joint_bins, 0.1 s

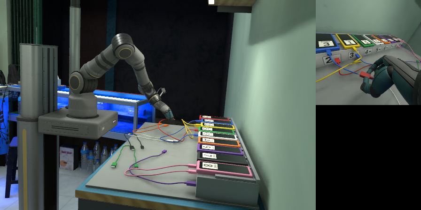R joints 22 46 65 127 73 -73 -4, 458 163 931, 43 27 -86, 54 -84 0, 3, tips 14 28 90, 15 48 92, 5 38 52. Torso joints 587. Base. Camera 618 -1252 1250, -16 97 -17, 98 17 6

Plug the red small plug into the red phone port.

111 136 124 109 143 111 140 0 128 128 128 128 128 128 128 128 128 128 128 128 128
